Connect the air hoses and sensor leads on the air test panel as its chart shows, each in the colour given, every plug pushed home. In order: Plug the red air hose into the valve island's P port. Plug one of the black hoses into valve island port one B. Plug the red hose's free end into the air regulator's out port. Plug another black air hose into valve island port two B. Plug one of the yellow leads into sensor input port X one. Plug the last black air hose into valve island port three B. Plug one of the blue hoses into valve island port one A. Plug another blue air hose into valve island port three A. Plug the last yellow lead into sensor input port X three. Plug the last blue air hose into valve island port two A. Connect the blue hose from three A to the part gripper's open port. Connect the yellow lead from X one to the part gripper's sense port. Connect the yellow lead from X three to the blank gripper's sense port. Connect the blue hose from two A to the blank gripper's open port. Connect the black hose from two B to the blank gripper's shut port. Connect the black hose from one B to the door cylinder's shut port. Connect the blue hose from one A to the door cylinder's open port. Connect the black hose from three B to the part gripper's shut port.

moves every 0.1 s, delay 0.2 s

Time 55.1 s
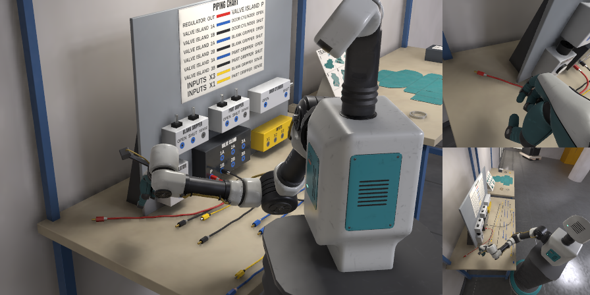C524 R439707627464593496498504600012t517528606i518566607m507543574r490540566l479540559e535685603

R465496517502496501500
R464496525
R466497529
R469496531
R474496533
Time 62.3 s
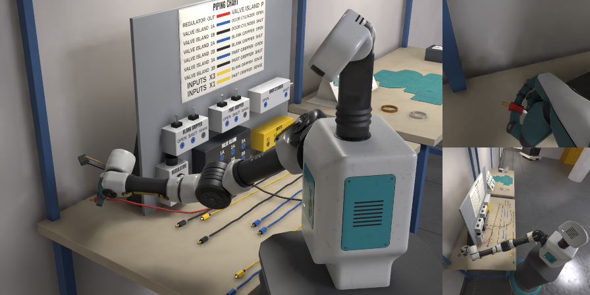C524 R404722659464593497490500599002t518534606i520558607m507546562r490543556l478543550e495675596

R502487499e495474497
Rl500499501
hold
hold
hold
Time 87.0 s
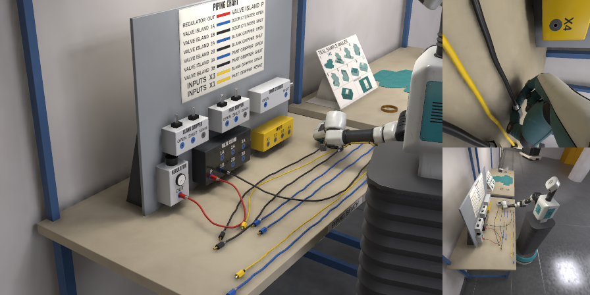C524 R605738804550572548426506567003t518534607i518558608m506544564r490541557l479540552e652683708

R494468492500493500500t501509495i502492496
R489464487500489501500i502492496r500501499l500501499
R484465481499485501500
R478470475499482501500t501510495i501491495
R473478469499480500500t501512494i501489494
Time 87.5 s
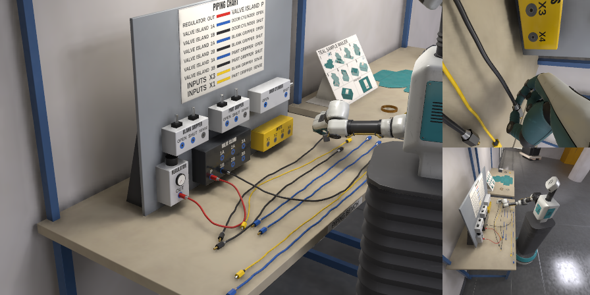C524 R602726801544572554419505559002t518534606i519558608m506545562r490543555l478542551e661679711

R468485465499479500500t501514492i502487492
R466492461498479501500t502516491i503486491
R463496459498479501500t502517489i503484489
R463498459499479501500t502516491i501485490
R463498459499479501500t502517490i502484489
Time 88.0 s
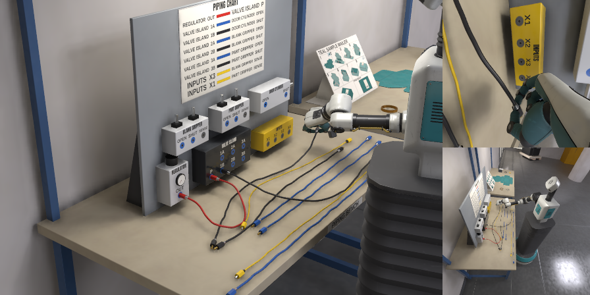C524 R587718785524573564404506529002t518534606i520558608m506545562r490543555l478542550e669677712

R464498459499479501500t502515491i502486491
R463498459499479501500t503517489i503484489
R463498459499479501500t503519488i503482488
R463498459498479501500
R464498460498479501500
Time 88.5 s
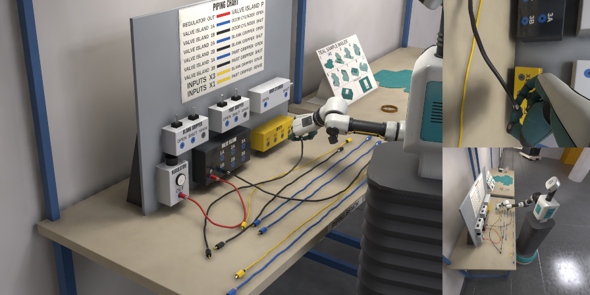C524 R569718766500574567400505495003t518534606i519558608m506545562r490543555l478542550e665684703

R463498459499479501500
R463498459499479501500
R463498458499479501500
R463498459498478501500
R463499459498478501500
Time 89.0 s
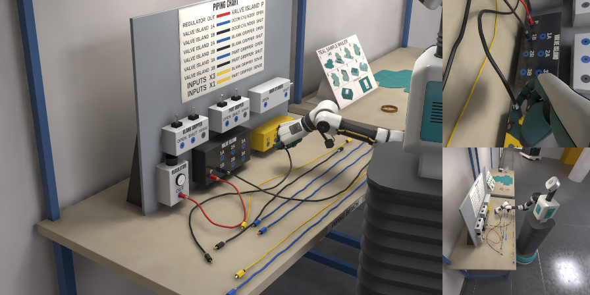C524 R551718747477575562408503461003t519534607i518558608m506545562r490543555l478542550e654691694

R464499459499478501500
R464501461499479501500
R466503464499481501500
R468507473499484500500
R471510482499487500500
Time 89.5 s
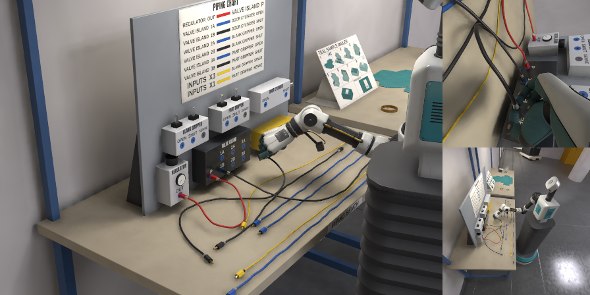C524 R533718727456575549427501432003t519534607i518558608m506545562r490543555l478542550e640695686

R474511493499491500500
R478512502499495501500
R481511508t501518489i504484489
R485510510500499500500t500515491i503486491
R489506508t500516490i503485490
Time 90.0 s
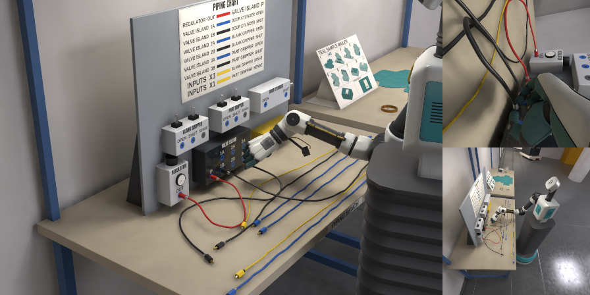C524 R519724722448576540439500421003t519534607i518558608m506545562r490543555l478542550e626693683

R492503506t500516491
R496501503t500511494i502489493r500501499
Rt500508496i500491495r500501500
Rt501508496
hold
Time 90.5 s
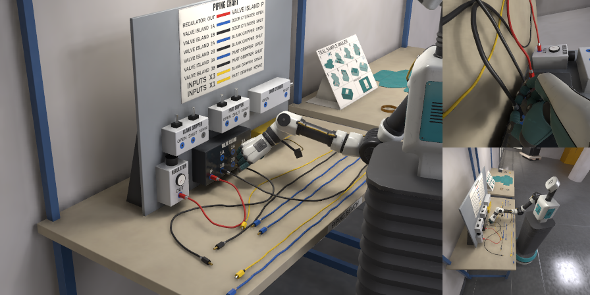C524 R515727725448576539440500420002t517534606i520558608m506545562r490543555l478542550e619690686

hold
hold
hold
R498499500499499498500
R495499501497499497500
R494498503498499497500
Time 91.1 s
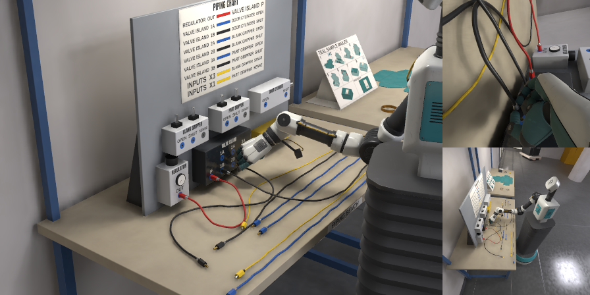C524 R515727726448576539440500420003t517534607i518558608m506545562r490544555l478542550e619690686

R495498503
R495498503
R496498502
hold
R499497500
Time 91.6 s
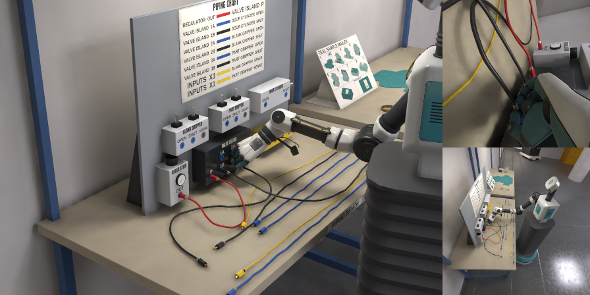C524 R512727727450579537441500420003t517534607i518558608m506545562r490544555l478542550e615687688

Rt501511494i502490493
Rt501510495i502491494
Rt501512494i502489493
R500498499501500502500
R500498499505500507500t501511495
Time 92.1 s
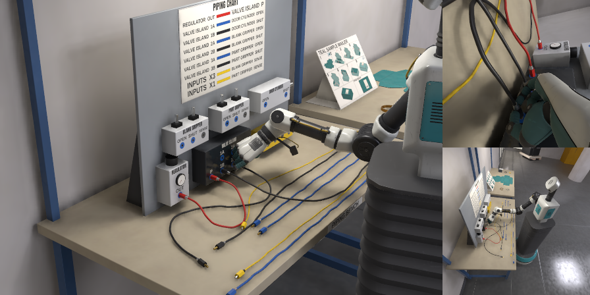C524 R512727727450579537441500420003t518534606i518558608m506545562r490544555l478542550e614687688

R500498500508500510500
R501498500509500512500t501508496i502492495
R500497500509500512500t500506497i501493496
R501498500509500513500
R500498500506500508500t500505498i501494497
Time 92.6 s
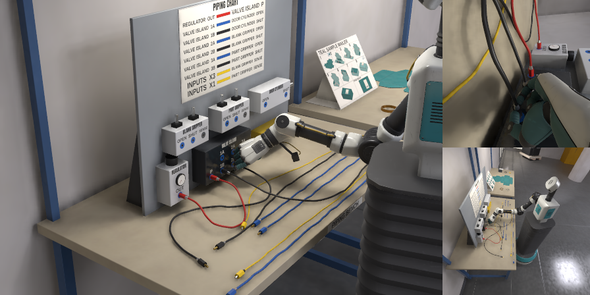C524 R511727728441568543441500420003t518533606i518558608m506545562r490544555l478542550e619689686

R500498500499500499500t500506498
R499497500496500493500t500507497i501493496
hold
hold
R500499500499501500500
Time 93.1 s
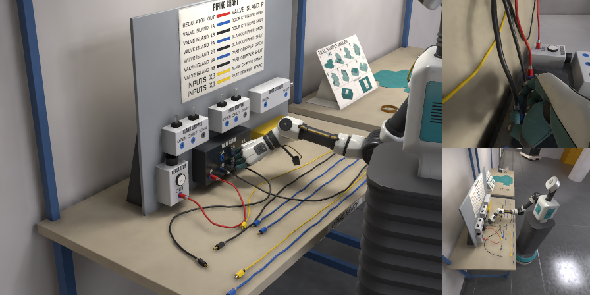C524 R511727728439565545441500419003t518534606i518558607m506545562r490544555l478542550e621691685

hold
hold
R500499500500498500500t501509496i502491495m500500501r500499501l501499501
R500498500500496500500t502517491i504484490m500499502r500499502l501499502
R500498501500494500500t503525484i505478483
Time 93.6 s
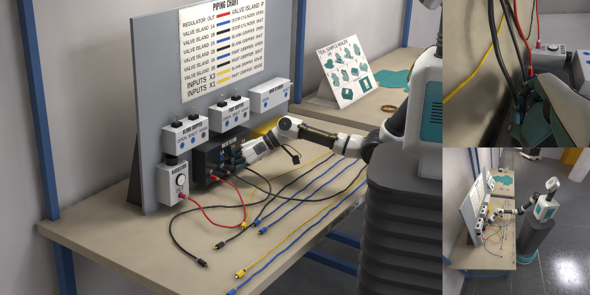C524 R511727728439565545440500420003t518534606i518558607m506545562r490543555l478542550e621690685

R499498501500494499500i505477483r499500500
R498498501m500501499l500501499
R497499501500498500500r500501499
R497499501500499500500
hold
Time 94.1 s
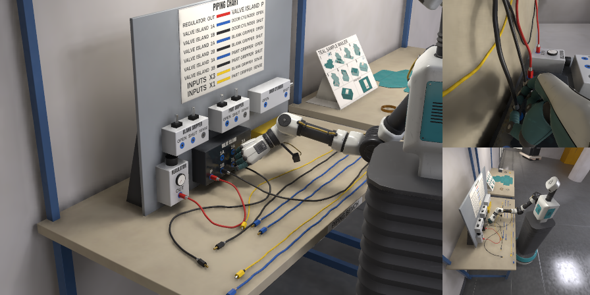C524 R511727728436565541446500416002t519534606i519558607m506545563r489543557l478542552e620689688

hold
hold
R496498501500501500500
R494497503500503500500
R493497504
R493496504
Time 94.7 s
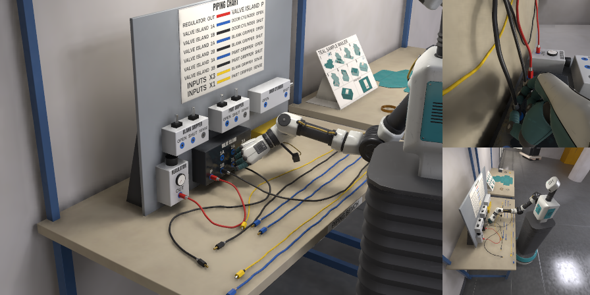C524 R511727728436565540447500415003t519534606i519558608m506545563r490543556l478542551e619689688

R492497506500500500500
R491497507500499500500
R491497507
R492496507501499500500t501525483r500500499
R493496506501499500500
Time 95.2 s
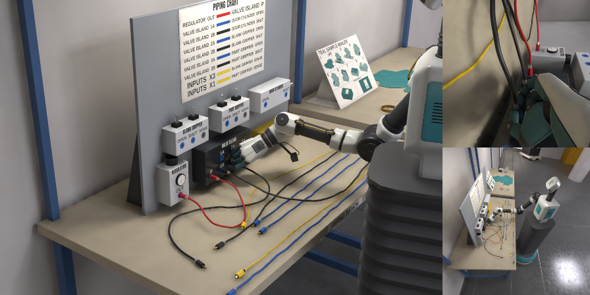C524 R510726729437566541446500416003t520534606i519559607m506545563r490543556l478542551e617688689

hold
R496496504500499501500
hold
hold
R495496504501500500500
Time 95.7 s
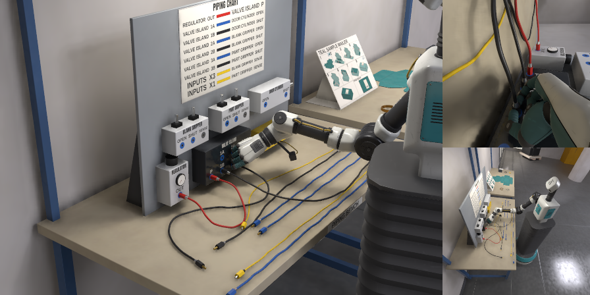C524 R508726730436566540447500415002t521534606i519559607m506545563r490543556l478542551e616687690

hold
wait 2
R498496502
R500497500
R502497498
R503498497
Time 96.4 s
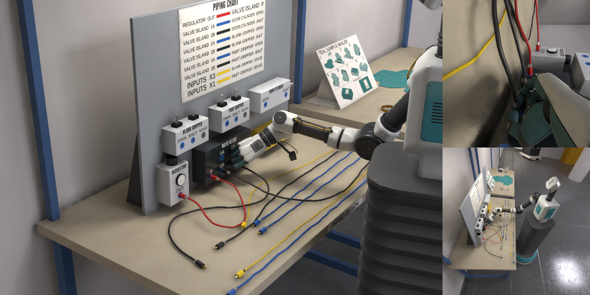C524 R508726730436566540448500415002t521535606i519559608m506545563r490543556l478542551e616687690

R503498496
hold
Ri505476481
hold
hold
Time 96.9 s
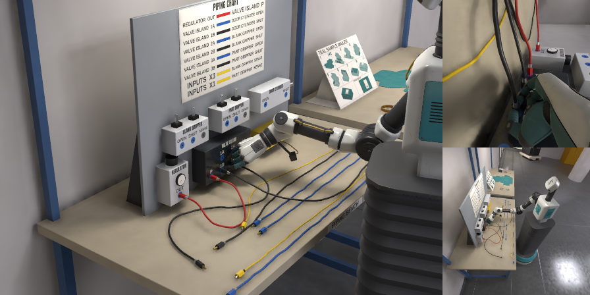C524 R509726730435565540447500415002t521535607i519558608m506545563r490543556l478542551e618687689

R501498498500500500500
hold
hold
hold
R501498499
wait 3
Rt500518489i504482488
Rt500506497i501494497
Rt500499500i500501500
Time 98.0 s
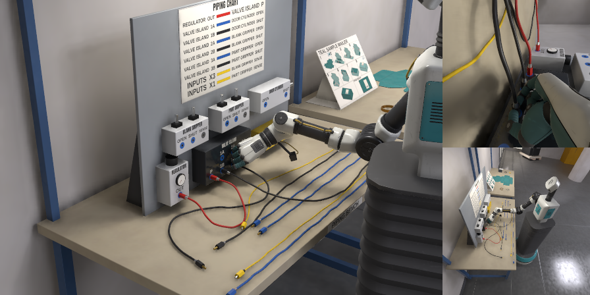C524 R509726730435565540447500415002t521535607i519558608m506545563r490543556l478542551e617687689

Rt500496500i500503500
R500498499t500494500i500506500m500500501r500500501
Rt498492500i499508499m500499505r500499502l500500503
Rt498496500i499505500m500498507r500498506l501498505
Rt498499500m500499508r500499504l501498506
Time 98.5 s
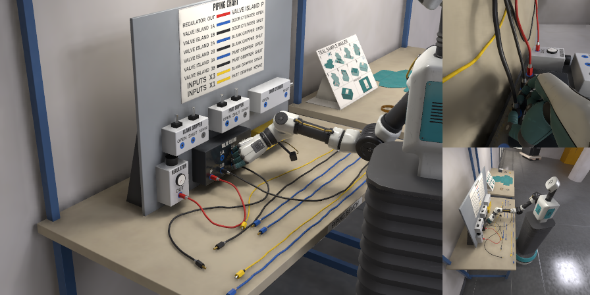C524 R509726730435565540447500415007t520531607i518562608m506545563r490543556l478542551e617687689

R501497498i500499500r500499506l500499503
R504495496m500500504r500499505l500500502
R507491495r500498503l500500502
R510487496500501500500t499501500r500500502
R514483499500503500500r500500501
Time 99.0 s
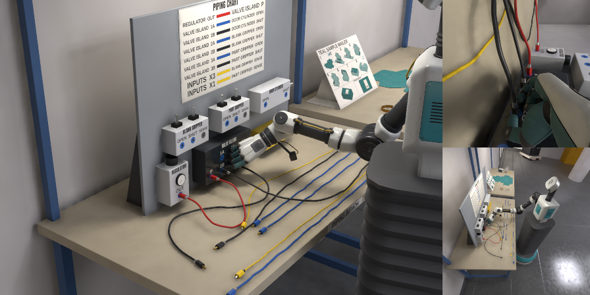C524 R509726729435565540447500415013t518527607i517566608m506544573r490541564l478540557e618688689

R521482504499506500500l500499501
R528483510499510500500
R534487518499514500500l501499501
R539491525499518500500
R543496531499520500500
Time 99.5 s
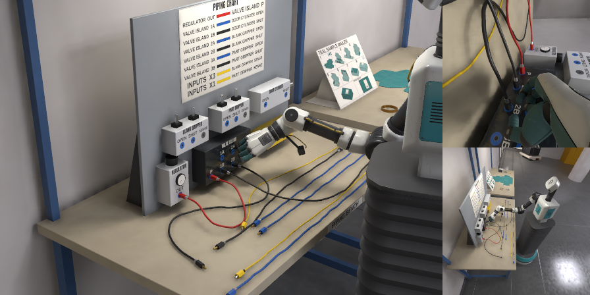C524 R517719731439566544441499419012t517528607i517566608m506543574r490540566l478539559e627691690

R545499533499521500500
R545501533499521500500
R545502533500522500500
R545504534500522499500
R545504534499522499500
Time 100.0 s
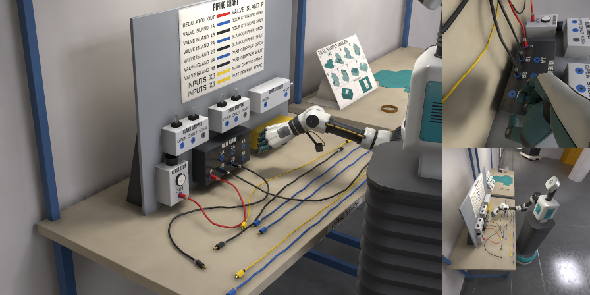C524 R538718746455567559419498441011t517528607i517566608m506543574r490540566l479539560e646691695

R545505534499522500500
R545505534499522500500
R545505534500522500500
R545504534499522499500
R544505533499522500500
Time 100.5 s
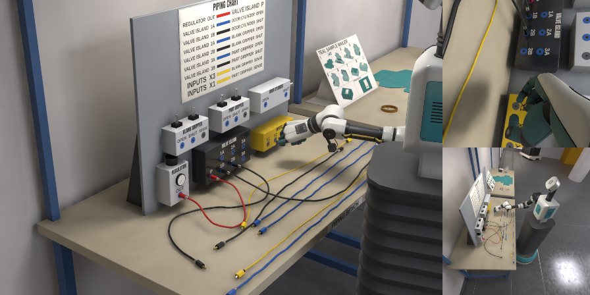C524 R560721763479569570404497473011t517528607i517566608m506543574r490540566l479539560e663687700

R544505534499522499500
R544505534500522500500
R545504534500522499500
R545505534499522500500
R545504534499522500500
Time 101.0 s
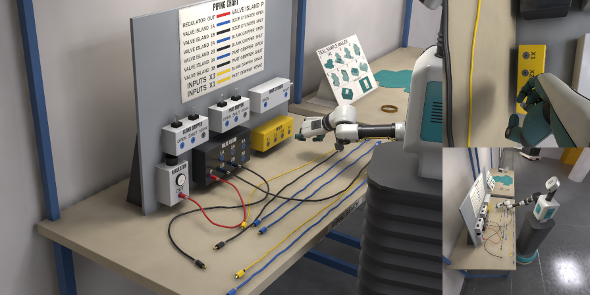C524 R582723780505570571400498509011t517528607i517566608m506543574r490540566l479539560e673679707

R544504534499521500500
R544504534499521499500
R544504533499521499500
R542504532499521499500
R536503528500518500500
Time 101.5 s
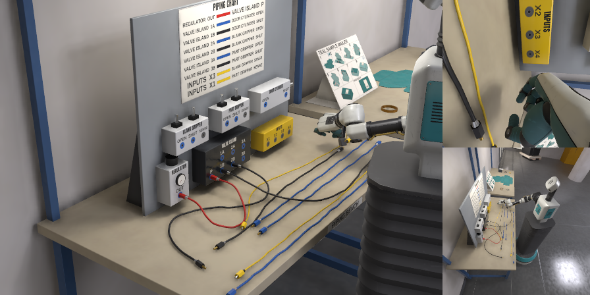C524 R605726797529571564409498542011t517528607i517566608m506543574r490540566l479539560e677672713

R530502523500515500500
R522501515500511500500
R514499510500507500500
R506499504500503499500
hold
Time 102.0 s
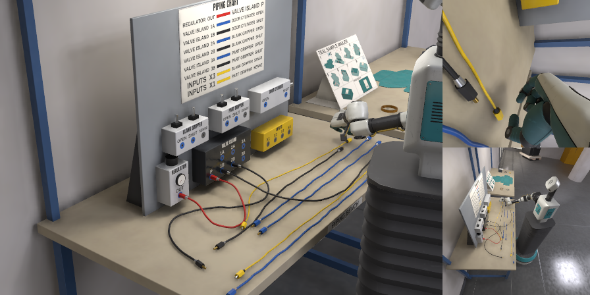C524 R622729809545572552425499566011t517528607i517566608m506543574r490540566l479539560e675670716

hold
R500498498500500500500
hold
R500498499
hold
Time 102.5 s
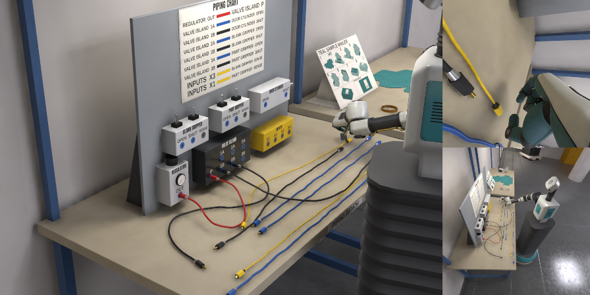C524 R624729810547572551427500568011t517528607i517566608m506543574r490540566l479539560e674670716

R500501499
R500505499
R501512499
R501517499
R502518499
R501516499
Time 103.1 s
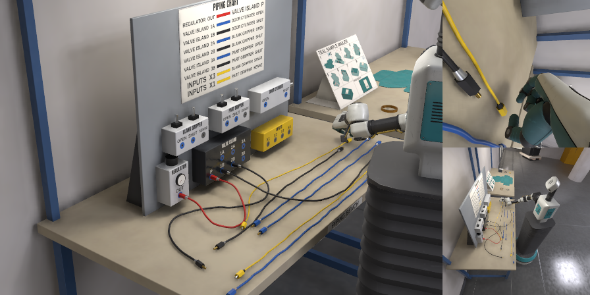C524 R624732811547572551427500568011t517528607i517566608m506543574r490540566l479539560e673671715

R500511499
R500508498
R499503499
hold
hold
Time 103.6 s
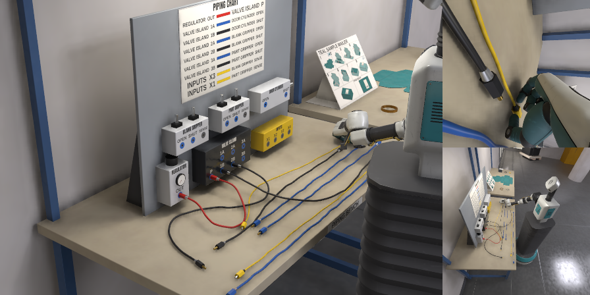C524 R625739811547572551427500568011t517528607i517566608m506543574r490540566l479539560e669676712

Rt501501500i500499500
Rt501505500i501495500
hold
Ri501495500
Ri501495500
Ri500495500
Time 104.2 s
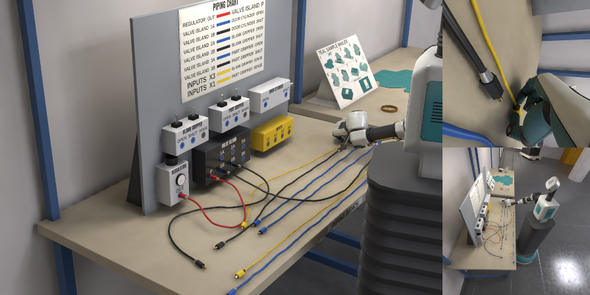C524 R624739811547572551427500568006t517532607i518562608m506543574r490540566l479539560e668676712

Rt501501498i500497498
Rt502509495i502491495m500500497r500500497l500500498
Rt502516491i503485491
Rt502517491i503484491m500500497r500500497l501500497
Rt502518490i503482490m500500497r500500497
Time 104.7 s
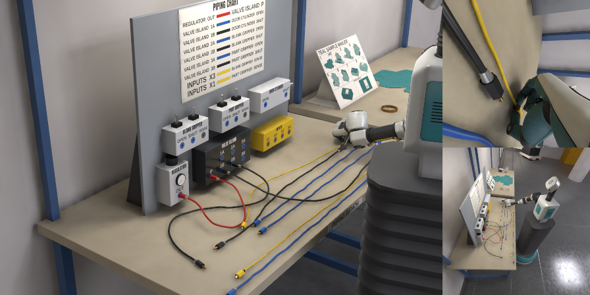C524 R624739811547572551427500568003t517533605i519559607m506543572r490540565l479539559e668676712

Rm500500497r500500497l501501497
Rm500500497r500500497
Rm500500497r500500497l500500498
R501500499m500500497l500500498
R501497499m500500497r500501497l500500498
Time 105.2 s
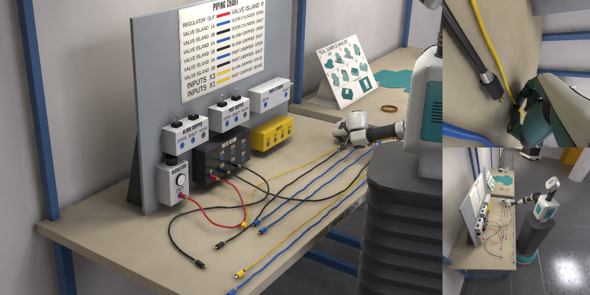C524 R624739811547572551427500568001t518535605i518558607m506543568r490540560l479540555e668676712

R501494499
R501487499t502518490m500501498l500501498
R499480498500498500500t501513493i503486492m500501498r499501499
R496472496500494500500t501509495i502490495m500501498r499501498
R494468494500490499500t500507496i501492496m500501499l500501499
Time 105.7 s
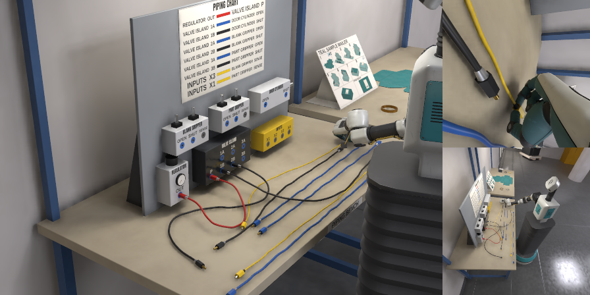C524 R625736811547572551427500568001t518535606i518558607m506544564r491541557l479540552e670675713

R490466492500486499500r500502499
R487469489499483500500t501509496i502491496
R481474485498481500500t500508496i501492496
R477480482498480500500i502491495
R473487479498479500500t501511495i502489494
